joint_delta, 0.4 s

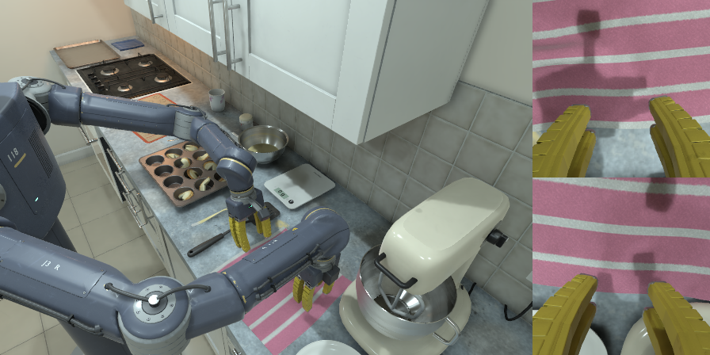R joints 82 34 -85 64 -129 106 -124, 737 -312 967, 0 0 -100, 86 51 0, 48. L joints 73 6 -76 85 -144 102 -17, 620 -118 969, 14 -23 -96, -86 -52 0, 56. Camera 538 -737 1719, 14 76 -64, 98 -18 1

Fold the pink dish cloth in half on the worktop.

R453493507488497450517499 L467496471477497440518499
